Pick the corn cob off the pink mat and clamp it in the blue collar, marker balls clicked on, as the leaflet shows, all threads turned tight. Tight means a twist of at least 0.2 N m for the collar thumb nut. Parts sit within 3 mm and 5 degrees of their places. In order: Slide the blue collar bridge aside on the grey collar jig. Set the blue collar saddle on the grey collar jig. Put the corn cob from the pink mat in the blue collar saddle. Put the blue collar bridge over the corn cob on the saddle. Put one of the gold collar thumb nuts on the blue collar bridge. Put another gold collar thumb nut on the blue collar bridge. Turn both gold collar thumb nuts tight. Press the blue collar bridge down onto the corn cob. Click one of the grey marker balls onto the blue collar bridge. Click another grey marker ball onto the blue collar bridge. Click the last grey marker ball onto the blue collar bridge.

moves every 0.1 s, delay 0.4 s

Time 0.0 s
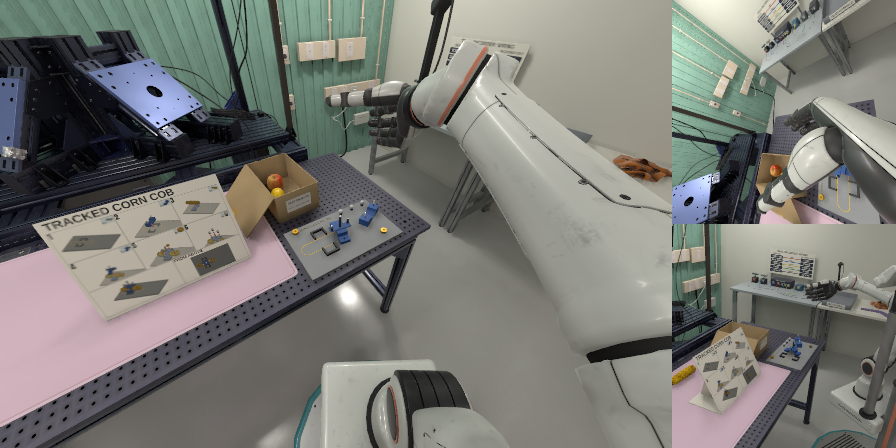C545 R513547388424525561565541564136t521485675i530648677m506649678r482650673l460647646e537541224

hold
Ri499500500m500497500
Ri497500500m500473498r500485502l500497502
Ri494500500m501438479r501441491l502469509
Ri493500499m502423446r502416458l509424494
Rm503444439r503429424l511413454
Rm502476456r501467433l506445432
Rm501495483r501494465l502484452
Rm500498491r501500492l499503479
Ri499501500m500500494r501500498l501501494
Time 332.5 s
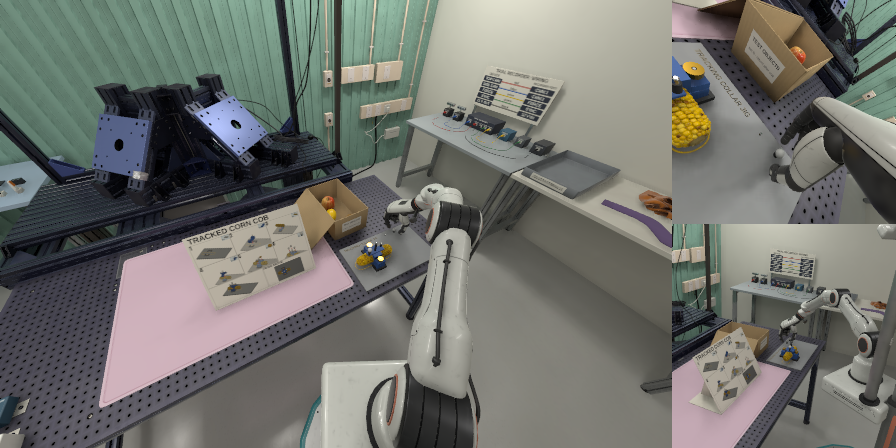C545 R575705445509600501428505569026t521534676i521600678m509562605r486557594l470555585e566592337

Rt500504500i500494500
Rt500504500i500494500
Ri500494500
Rt500503500i500494500
Rt500504500i500494500
Rt500504500i500494500
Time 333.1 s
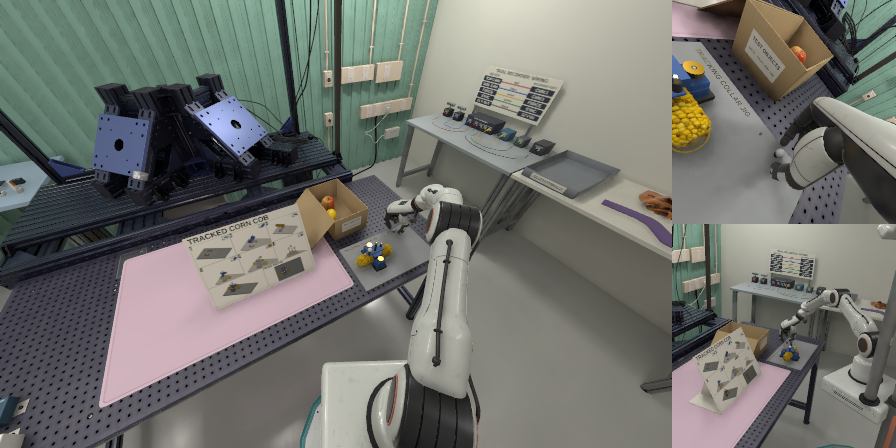C545 R575705445509600501428505569019t521538676i522595678m509562605r486557594l470555585e566592337

Rt500504500i501494500
Rt500504500i501494500
Rt500504500i501494500
Rt500501500i500497499
Rt501509497i502489496m500500498r500501498l500500498
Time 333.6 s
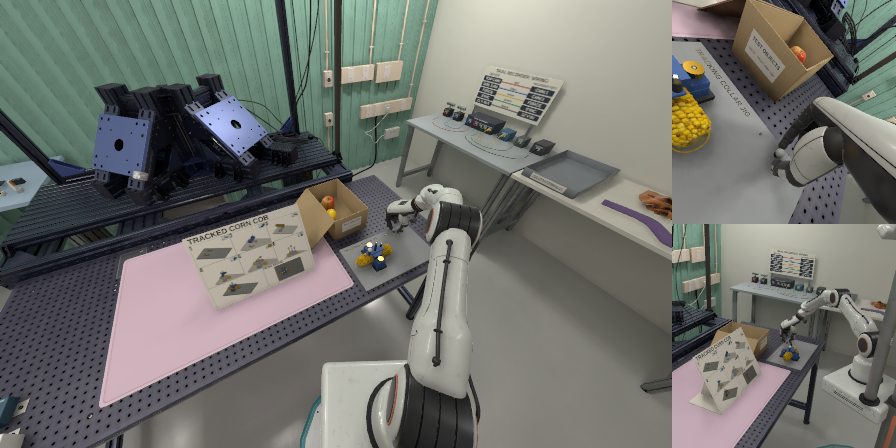C545 R575705445509600501428505569009t521543676i522585679m509562605r486557594l470555585e566592337

Rt502518494i503481492m500500495r500500496l501500496
Rt502525491i504476490r500500496
Rm500500495r500500496l501501496
Rt502525492m500500496r500500496l501501496
Rm500500496r500501496
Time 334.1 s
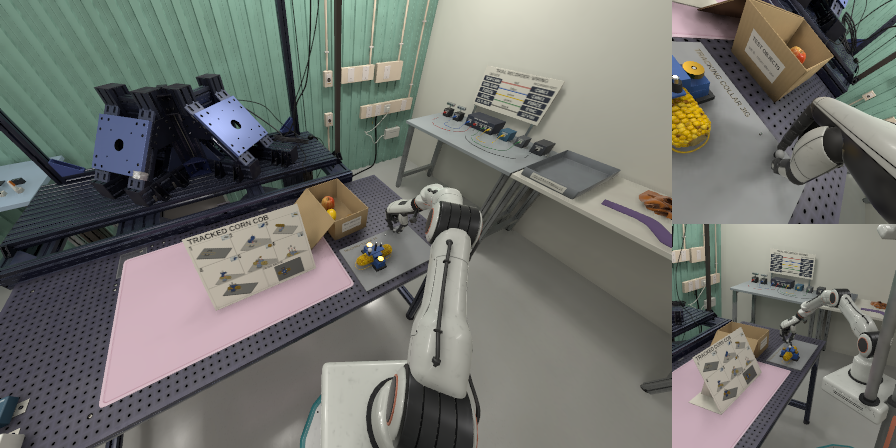C545 R575705445509600501428505569004t521545677i523580678m509562605r486557593l470555584e566592337

Rm500500496r500501496l500501497
Rm500500496r500501496l500501497
Rm500500496r500501496l500501497
R499498499m500500496r500501496l500501497
R499495499m500500496
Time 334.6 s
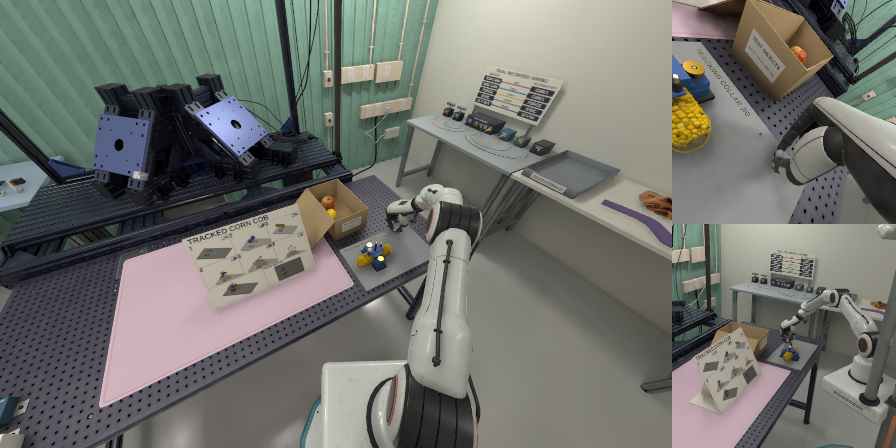C545 R575705445509600501428505569003t521546676i523579678m509562597r486557587l470557578e566592337

R498490496500500499500m500501497r499502498l500501498
R495486493
R491480489499500499500
R489476484498500498500t503525492m500501499r500502499
R485472479497500497500
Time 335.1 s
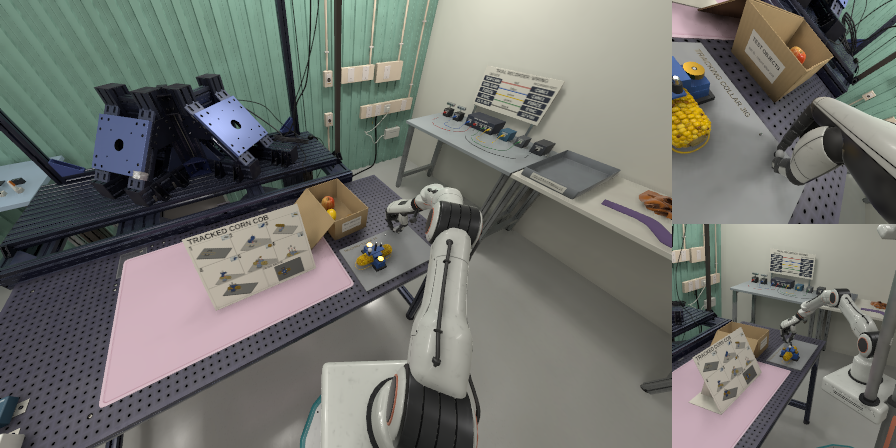C545 R575704444509600501428505569003t521546676i523579678m509563591r486558581l469558573e566592337

R482472475497500497500
R481474473497500497500
R480477471496500497500
R479480471496500497500
R480483471496500497500
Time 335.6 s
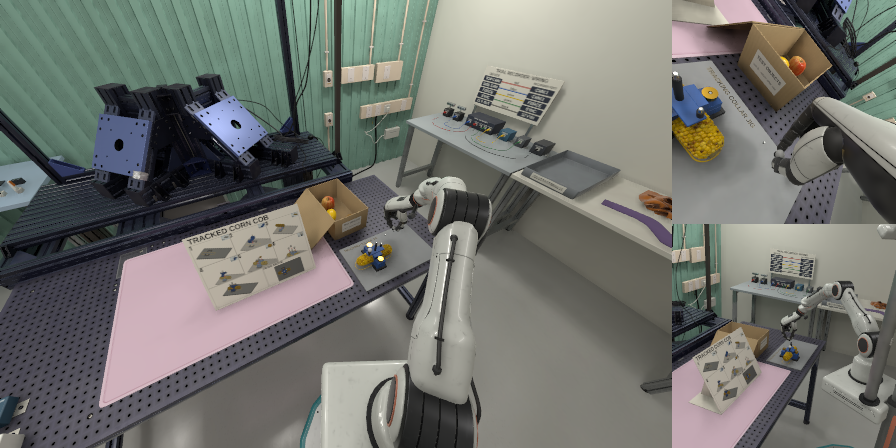C545 R570693438512599500428509569004t521547676i523579678m509564589r486561579l469559572e561578332

R480487472496500497500
R480491472496500498500
R482495474497500498500
R486499478497500498500
R489501483
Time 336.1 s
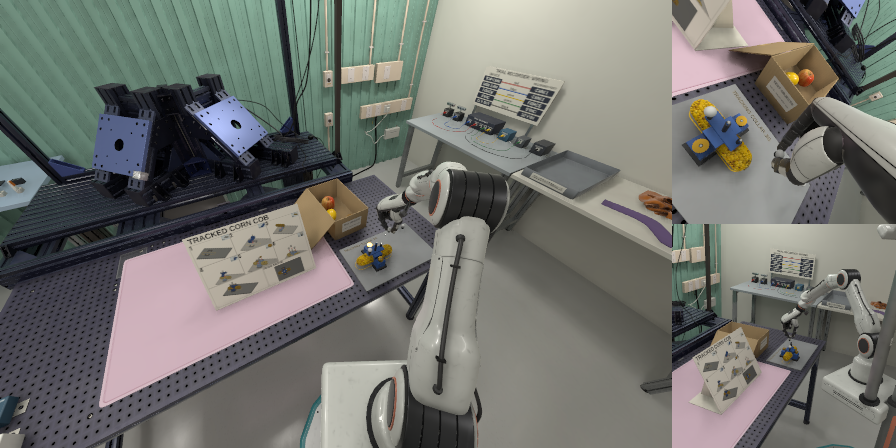C545 R560682423518598495430516569004t521547676i523579678m509565589r486561579l469559572e553560320

R492502487498500499500
R496502493
R498503496
hold
hold
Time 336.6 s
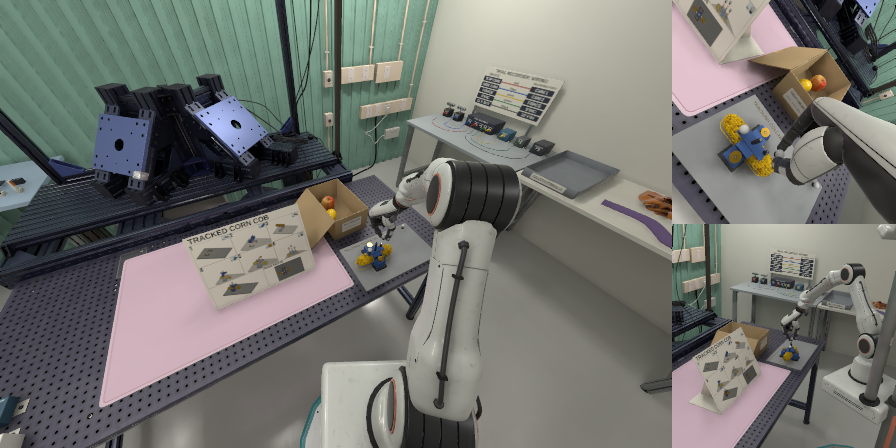C545 R551680410522597491431522568004t521547676i523579678m509565589r486561579l469559572e548552313

hold
R500500499
R499501499
R499502499
R499503499
R500502499
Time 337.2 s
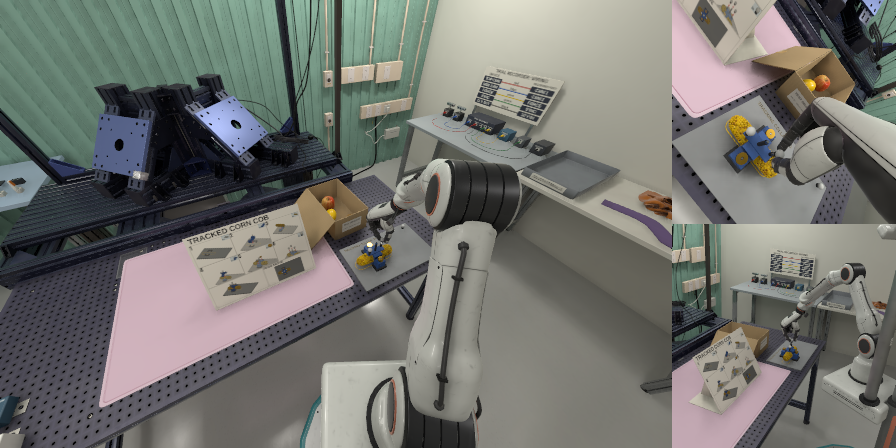C545 R550681408522597490431523568004t521547676i523579678m509565589r486561579l469559572e547552312

R500502499
R500502499
R500502499
R500502499
hold
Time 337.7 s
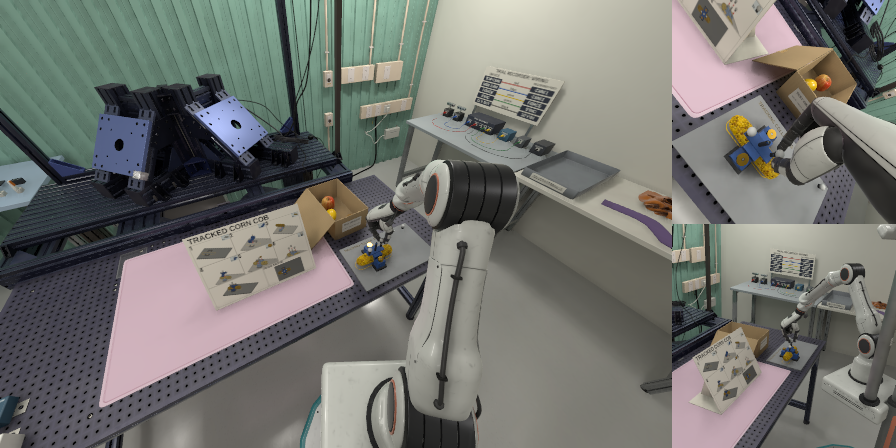C545 R550682408522597489431523568004t521547676i523579678m509565589r486561579l469559572e547552313

R500501499
hold
hold
hold
R500501499t504531488i505472488
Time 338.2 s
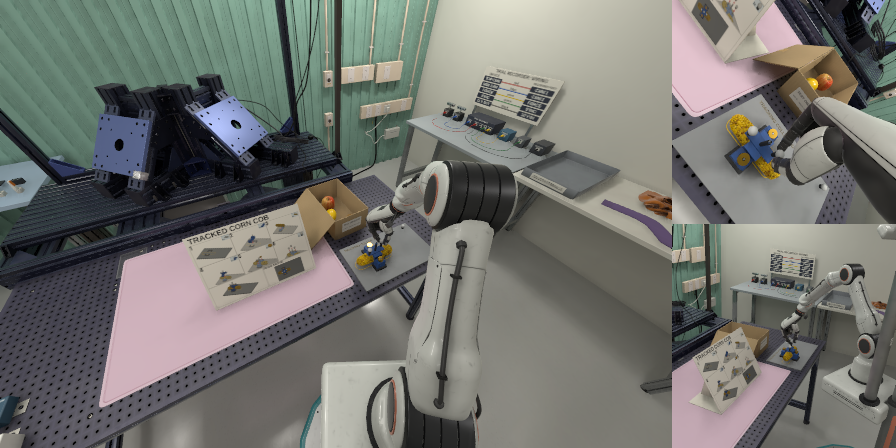C545 R550684408522597489431523568004t521547676i523579678m509565589r486561579l469559572e547553314

R500503499t504533487i505471487
R499505499i505470487
R498507498
R498509497t507532488i501470486
R499510497t510533488i503472487
hold
